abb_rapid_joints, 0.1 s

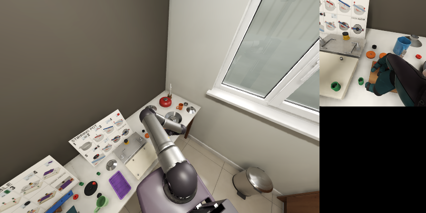R joints 1 93 -46 96 -59 -89 65, 436 -114 84, -13 49 -86, 97 26 0, 19, tips 15 22 125, 15 71 126, 6 43 74, -9 40 66, -21 39 59. Torso joints 901. Base. Camera 15 116 989, 63 -32 -71, -46 -89 0
MoveAbsJ [1.2,93.4,-46.0,95.7,-59.5,-89.4,64.9], vmax, fine, tool0;
g_MoveTo 19.4;
Set_thumb [15.2,22.5,124.5];
Set_index [15.1,70.6,125.6];
Set_middle [6.2,43.3,74.4];
Set_ring [-9.4,40.2,65.7];
Set_little [-21.1,38.7,59.5];
Set_torso [900.7];
Set_base [0.0,0.0,0.0];

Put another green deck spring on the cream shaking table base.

MoveAbsJ [1.1,93.8,-45.7,95.6,-59.0,-89.3,64.7], vmax, fine, tool0;
g_MoveTo 19.1;
Set_thumb [15.4,22.4,124.5];
Set_index [14.9,70.7,125.6];
Set_middle [6.1,43.2,74.5];
Set_ring [-9.4,40.2,65.8];
Set_little [-20.9,38.6,59.5];
